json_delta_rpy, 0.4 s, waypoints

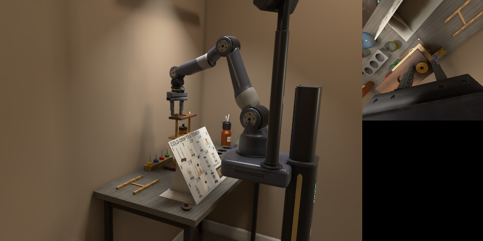R 524 -87 334, -1 1 -100, 45 89 0, 46. Base. Camera -305 1444 614, 46 -87 -18, -88 -47 3

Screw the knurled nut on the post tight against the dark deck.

{"arm": {"position": {"x": -1.1, "y": -0.7, "z": 0.1}, "rotation": {"roll": -0.3, "pitch": 0.2, "yaw": -18.7}, "grip": 0.22}}
